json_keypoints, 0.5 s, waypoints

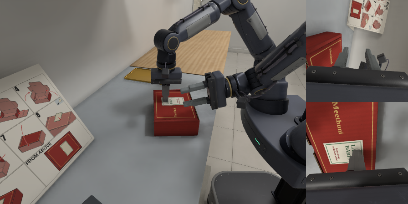R 528 -41 79, 0 0 -100, 100 3 0, 0. L 467 78 153, 97 4 -24, 24 1 97, 40. Base. Camera 550 616 468, 4 -85 -53, -100 -3 -2
{"right": {"points": [527.4, -40.8, 199.5, 517.7, -41.2, 79.4, 537.7, -40.6, 79.5]}, "left": {"points": [351.0, 73.2, 181.9, 474.6, 78.4, 182.4, 460.2, 78.1, 124.1]}, "base": [0.0, 0.0, 0.000]}

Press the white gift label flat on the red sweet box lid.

{"right": {"points": [497.0, -42.1, 196.9, 487.4, -42.2, 76.8, 507.4, -41.6, 76.9]}, "left": {"points": [350.4, 73.2, 182.0, 474.0, 78.4, 182.7, 459.7, 78.1, 124.3]}, "base": [-0.1, 0.0, 0.000]}
